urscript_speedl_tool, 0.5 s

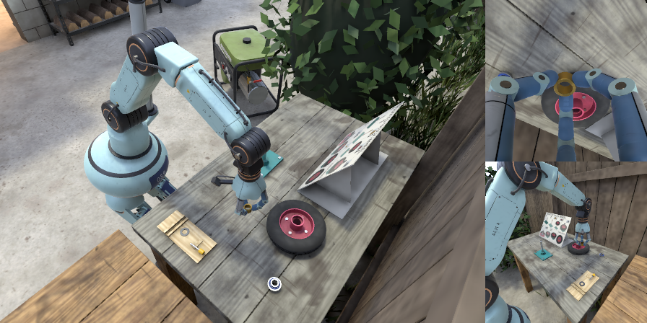R 30 754 505, 1 100 -2, 53 1 85, 19, tips 0 -19 145, 14 8 145, -15 9 145. Base. Camera 1769, 1 74 67, 100 -2 0

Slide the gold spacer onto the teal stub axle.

speedl(in_tool([0.077, 0.213, -0.048, -0.01, 0.00, 0.00]), a=5)
rq_move(248)
set_thumb([0.000, 0.000, 0.000])
set_index([0.000, -0.003, -0.001])
set_middle([0.000, 0.000, 0.000])
set_base([0.000, 0.000, 0.000])
